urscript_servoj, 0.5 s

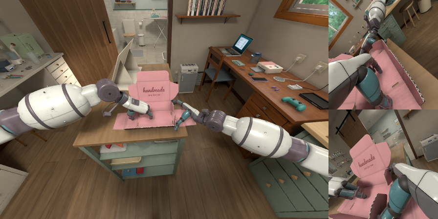R joints 58 61 -55 118 53 -14 80, 646 -92 25, 3 91 -41, 100 -3 0, 119, tips 21 -45 130, 30 159 131, 6 160 132. L joints 95 51 -78 114 85 -55 -37, 645 80 24, 21 3 -98, 2 100 3, 58, tips 21 -4 153, 21 -111 155, 9 -55 93. Torso joints 429. Base. Head -6 46. Camera 217 -9 524, 69 -7 -72, -11 -99 0
servoj([1.0067, 1.0597, -0.9520, 2.0637, 0.9183, -0.2478, 1.3972]) # right
rq_move(0) # right
set_thumb([0.021, -0.045, 0.130]) # right
set_index([0.030, 0.159, 0.131]) # right
set_middle([0.006, 0.160, 0.132]) # right
servoj([1.6655, 0.8881, -1.3537, 1.9900, 1.4793, -0.9619, -0.6426]) # left
rq_move(131) # left
set_thumb([0.021, -0.004, 0.153]) # left
set_index([0.021, -0.111, 0.155]) # left
set_middle([0.009, -0.055, 0.093]) # left
set_torso([0.429])
set_base([0.000, 0.000, 0.0000])
set_head([-0.1052, 0.8026])

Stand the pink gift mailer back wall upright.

servoj([0.9857, 1.0447, -0.9234, 2.0697, 0.8883, -0.2713, 1.4183]) # right
set_thumb([0.021, -0.028, 0.143]) # right
set_middle([0.006, 0.141, 0.148]) # right
servoj([1.6707, 0.8771, -1.3692, 1.9822, 1.4576, -0.9856, -0.6313]) # left
rq_move(226) # left
set_thumb([0.023, -0.036, 0.151]) # left
set_index([0.024, -0.080, 0.153]) # left
set_middle([0.009, -0.054, 0.088]) # left
set_head([-0.1074, 0.8029])
